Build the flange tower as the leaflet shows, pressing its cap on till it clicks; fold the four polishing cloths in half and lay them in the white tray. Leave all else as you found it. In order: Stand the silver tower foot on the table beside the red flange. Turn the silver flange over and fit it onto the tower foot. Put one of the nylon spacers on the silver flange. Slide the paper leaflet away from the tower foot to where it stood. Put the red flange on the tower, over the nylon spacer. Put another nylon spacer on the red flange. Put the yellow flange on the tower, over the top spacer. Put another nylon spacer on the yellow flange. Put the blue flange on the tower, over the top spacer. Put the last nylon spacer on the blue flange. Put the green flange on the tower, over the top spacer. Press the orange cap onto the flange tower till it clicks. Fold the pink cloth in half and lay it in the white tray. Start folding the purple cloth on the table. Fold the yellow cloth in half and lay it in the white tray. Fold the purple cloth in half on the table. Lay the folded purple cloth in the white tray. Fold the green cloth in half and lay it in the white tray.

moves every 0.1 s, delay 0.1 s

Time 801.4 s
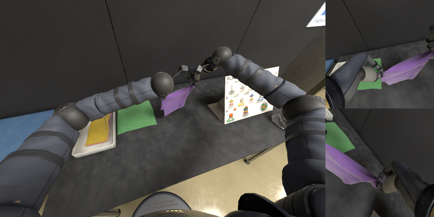C546 R544589388504599509443495582000t516539623i517554624m507545563r490543556l478541551e608559305 L502590361528593525555506417000t514459625i517444627m506455563r490457556l478458551e427568308 E492546

L499500500
hold
hold
hold
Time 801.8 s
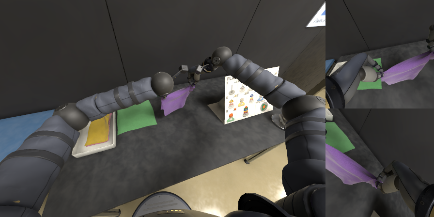C546 R544589388504599509443495582000t516539623i517554624m507545563r490543556l478541551e608559305 L502590361528593525555506417000t514459625i517444627m506455563r490457556l478458551e427568308 E492546

B500500502
B500500508
B500500519
R499499500 B500500530
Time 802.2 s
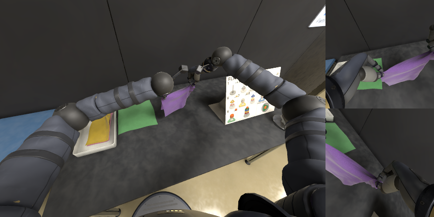C546 R544589388504599509443495582000t516539623i517554624m507545563r490543556l478541551e608560305 L502590361528593525555506417000t514459625i517444627m506455563r490457556l478458551e427568309 E492546

R497499501500499500500 B500500540
L498500500 B500500549
R498500500 L498500499 B500500557
L498499499 B500500564
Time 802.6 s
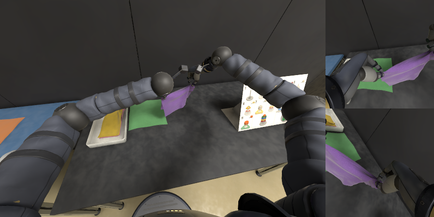C546 R543589388504599509443495582000t516539623i517554624m507545563r490543556l478541551e609560303 L502590361528593525555506417000t514459625i517444627m506455563r490457556l478458551e428568310 E492546

L499499499500499500500 B500500570
L499500500 B500500574
L499500500 B500500577
R499499500 B500500579
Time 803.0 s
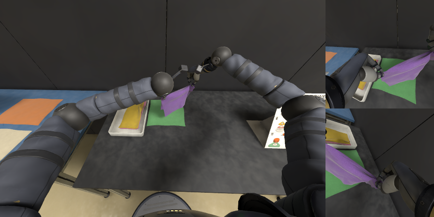C546 R543589388504599509443495582000t516539623i517554624m507545563r490543556l478541551e610560302 L502590361528593526556506417000t514459625i517444627m506455563r490457556l478458551e429568310 E492546

B500500580
R499499499 B500500579
B500500576
B500500571
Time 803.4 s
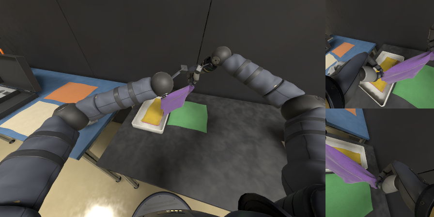C546 R543589388504599509443495582000t516539623i517554624m507545563r490543556l478541551e610559302 L502590361528593525556506417000t514459625i517445627m506455563r490457556l478458551e429568310 E492546

B500500566
B500500559
R501500499 B500500552
B500500543
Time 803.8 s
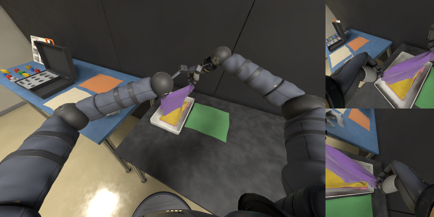C546 R543589388504599509443495582000t516539623i517554624m507545563r490543556l478541551e609559304 L502590361528593525556506417000t513458625i517445627m506455563r490457556l478458551e428568309 E492546

R502500500 L501500499 B500500534
L502500499 B500500523
B500500513
R502500499 L502499500
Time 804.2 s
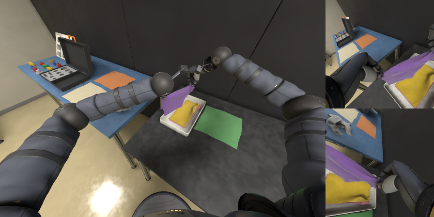C546 R544589388504599509443495582000t516539623i517554624m507545563r490543556l478541551e608560305 L502590360528593526556506417000t513458625i517445627m506455563r490457556l478458551e427568308 E492546

hold
hold
hold
hold
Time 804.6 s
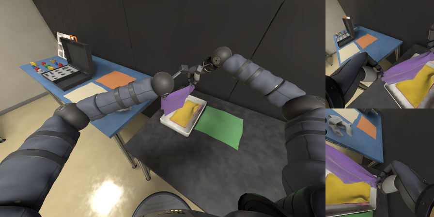C546 R544589388504599509443495582000t516539623i517554624m507545563r490543556l478541551e608560305 L502589361528593526556506417000t513458625i517445627m506455563r490457556l478458551e427568308 E492546

hold
hold
hold
hold
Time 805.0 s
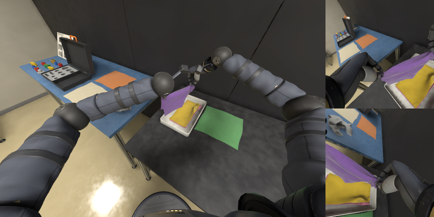C546 R544589388504599509443495582000t516539623i517554624m507545563r490543556l478541551e608560305 L502589361528593526556506417000t513458625i517445627m506455563r490457556l478458551e427568308 E492546

hold
hold
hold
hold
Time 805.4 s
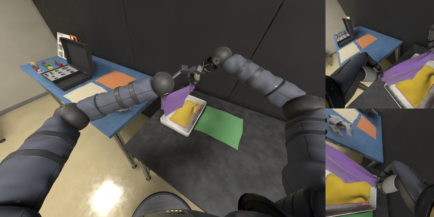C546 R544589388504599509443495582000t516539623i517554624m507545563r490543556l478541551e608560305 L502589361528593526556506417000t513458625i517445627m506455563r490457556l478458551e427568308 E492546

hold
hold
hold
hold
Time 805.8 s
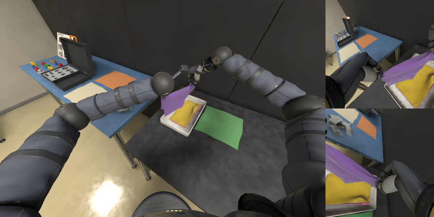C546 R544589388504599509443495582000t516539623i517554624m507545563r490543556l478541551e608560305 L502589361528593526556506417000t513458625i517445627m506455563r490457556l478458551e427568308 E492546

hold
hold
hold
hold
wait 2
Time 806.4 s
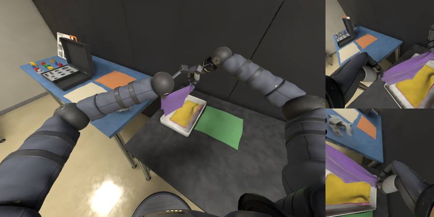C546 R544589388504599509443495582000t516539623i517554624m507545563r490543556l478541551e608560305 L502589361528593526556506417000t513458625i517445627m506455563r490457556l478458551e427568308 E492546

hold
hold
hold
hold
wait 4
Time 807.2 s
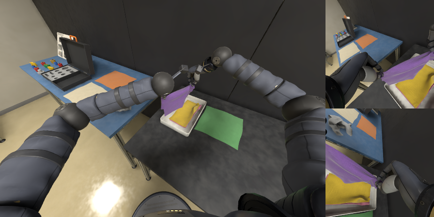C546 R544589388504599509443495582000t516539623i517554624m507545563r490543556l478541551e608560305 L502589361528593526556506417000t512458625i517445627m506455563r490457556l478458551e427568308 E492546

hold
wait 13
R499500504500498500500 L501500501500498500500
R499500509501497500500 L503500504500496500500
R499501514501495501500 L505500506501495500500
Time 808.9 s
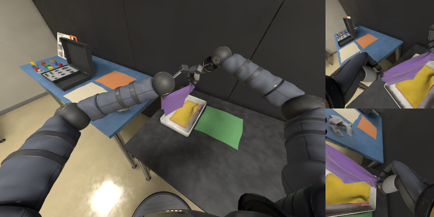C546 R544589389504599510441494581000t516539623i517554624m507545563r490543556l478541551e607560306 L503589361527593526557506418000t512458625i517445627m506455563r490457556l478458551e428568308 E492546

R498501516501493501500 L506500507501494501500
R498501517501493501500 L506500507501493501500
R497500518501493501500 L506499508501493500500
R498500518501493501500 L505499508501493500500
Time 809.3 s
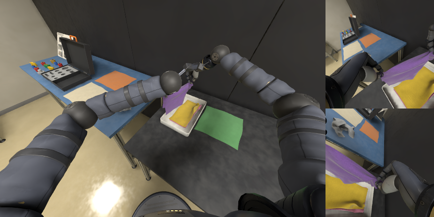C546 R543590396502599511434493575000t516539623i517554624m507545563r490543556l478541551e603560309 L505590364524592530565508424000t512458625i517445627m506455563r490457556l478458551e433567309 E492546

R498501518501493501500 L506500508501493500500
R498502517501493500500 L508502507500492500500e517493502
R499503515501492500500 L509503505500491501500e519490502
R500504514501491500500 L511504504500491501500e521492501
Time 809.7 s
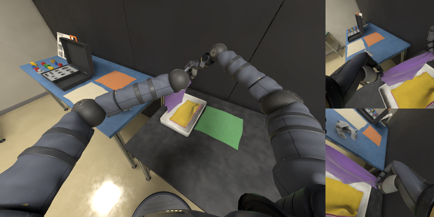C546 R542590404499599512426492567000t516539623i517554624m507545563r490543556l478541551e596561314 L508590368520592533573508432000t512458625i517445627m506455563r490457556l478458551e441565310 E492546

R501505513501492500500 L512505503500492500500e520494500
R500509509500495500500 L508509501500495500500e512495500
R500513504500498500500 L503513500501497500500e503495500
R499513501500499500500 L500512500e501494501
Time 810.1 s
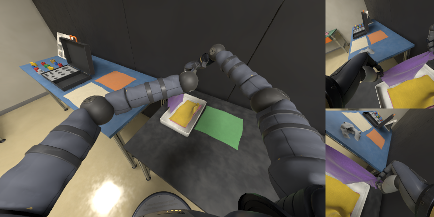C546 R542594409498599512420491559000t516539623i517554624m507545563r490543556l478541551e589561317 L512593369516592535579509440000t512458625i517445627m506455563r490457556l478458551e448562310 E492546

R500508500 L500508500500500500500e498496500
Le498498500
hold
hold
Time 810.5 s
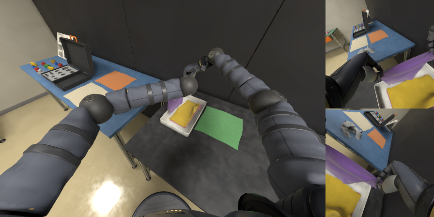C546 R542597409498599512419491558000t516539623i517554624m507545563r490543556l478541551e589563317 L512597369516592535580509440000t512458625i517445627m506455563r490457556l478458551e449561310 E492546

R500500500
hold
hold
hold
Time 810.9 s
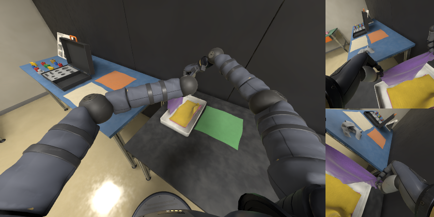C546 R542597409498599512419491558000t516539623i517554624m507545563r490543556l478541551e589563317 L512597369516592535580509440000t512458625i517445627m506455563r490457556l478458551e449560310 E492546

hold
hold
hold
hold
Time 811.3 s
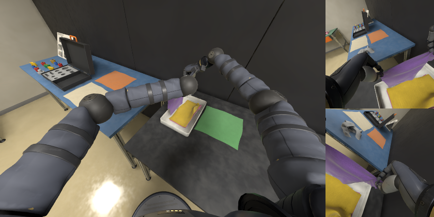C546 R542597409498599512419491558000t516539623i517554624m507545563r490543556l478541551e589563317 L512596369516592535580509440000t512458625i517445627m506455563r490457556l478458551e449560310 E492546

hold
hold
hold
hold
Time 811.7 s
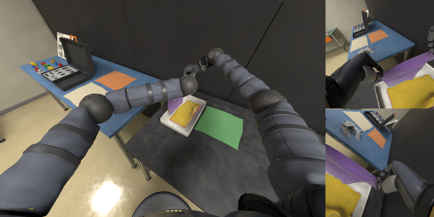C546 R542597409498599512419491558000t516539623i517554624m507545563r490543556l478541551e589563317 L512597369516592535580509440000t512458625i517445627m506455563r490457556l478458551e449560310 E492546

hold
R501503498500502500500 L498503501500502500500
R502506497500504500500 L497507502500504500500e493497501
R503510497500505499500 L497511502500505500500e491494501
R503511497500504500500 L498512502500504500500e492498500
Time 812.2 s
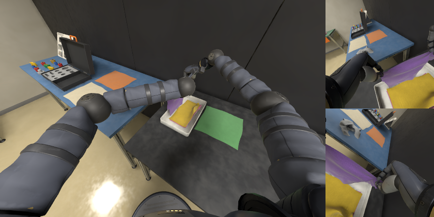C546 R543599408499599512422491561000t516539623i517554624m507545563r490543556l478541551e590564316 L511599370517592534577509437000t512458625i517445627m506455563r490457556l478458551e447560311 E492546

R503512498 L500514500
R502512499500499500500 L503514497499499500500
R501509500500497500500 L506513496500497500500
R501507499500496500500 L506513495500496500500
